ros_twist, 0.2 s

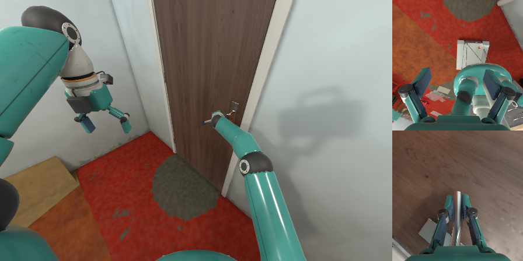R 855 -140 975, 89 -13 -43, 44 37 82, 15. L 437 254 1199, 0 0 -100, 0 -100 0, 96. Camera 144 0 1452, 76 0 -65, 0 -100 0

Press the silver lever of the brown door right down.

right_twist: {linear: {x: 0.018, y: 0.011, z: 0.042}, angular: {x: 0.28, y: -0.30, z: 0.02}}
right_gripper: {position: 0.000}
left_twist: {linear: {x: -0.002, y: 0.000, z: 0.001}, angular: {x: 0.00, y: 0.00, z: 0.00}}
left_gripper: {position: 0.096}
